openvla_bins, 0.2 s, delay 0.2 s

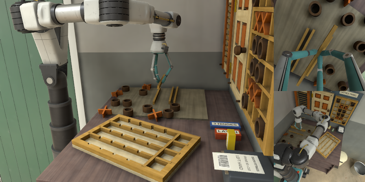R 116 -50 1204, 5 94 32, -97 -2 22, 5, tips 0 -13 199, 5 5 198, -5 5 197. Base. Camera 458, -4 -95 -32

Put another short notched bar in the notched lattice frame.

120 141 92 130 136 130 0 128 128 128 128 127 128 128 128 128 128 128 128
